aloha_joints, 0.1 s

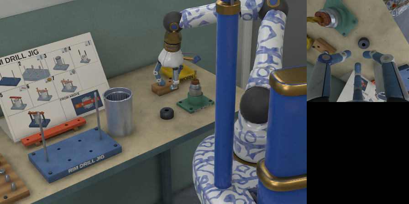R joints 38 53 95 116 -63 75 -50, 439 181 136, 15 5 -99, -61 79 -5, 33, tips 0 -27 146, 20 11 145, -20 11 145. Torso joints 482. Base. Camera -1132 553 982, 85 -17 -50, -22 -98 -5
[0.659, 0.933, 1.662, 2.017, -1.091, 1.300, -0.868, 0.23, 0.000, -0.027, 0.146, 0.020, 0.011, 0.145, -0.020, 0.011, 0.145, 0.482, 0.000, 0.000, 0.000]

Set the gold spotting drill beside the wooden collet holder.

[0.866, 0.863, 1.788, 2.070, -1.086, 1.231, -0.678, 0.18, 0.000, -0.019, 0.147, 0.019, 0.011, 0.147, -0.019, 0.010, 0.147, 0.482, 0.000, 0.000, 0.000]
